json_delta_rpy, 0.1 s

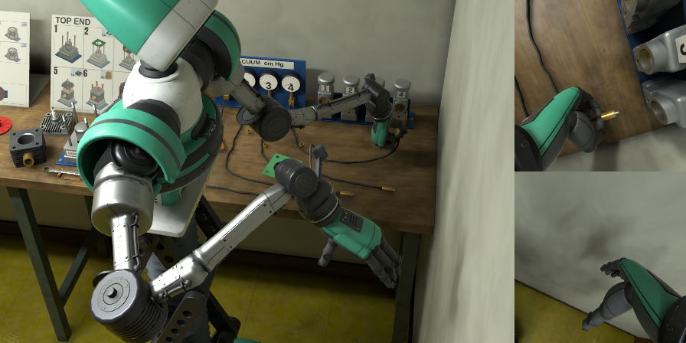R 444 -280 422, 0 0 -100, 100 0 0, 96, tips 15 -12 123, 21 106 124, 4 106 125, -13 107 122, -28 104 102. L 466 590 41, 74 34 -58, 57 15 81, 0, tips 16 -37 106, 19 -53 108, 6 -45 62, -10 -43 56, -22 -42 51. Base. Camera 524 -1168 1382, -21 74 -64, 97 24 -4

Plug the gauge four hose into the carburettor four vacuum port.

{"left": {"position": {"x": -1.8, "y": 8.6, "z": 0.5}, "rotation": {"roll": -1.7, "pitch": -0.1, "yaw": -0.8}, "grip": 0.01, "index": {"index_x": 0.1, "index_y": 1.1, "index_z": -0.5}}}
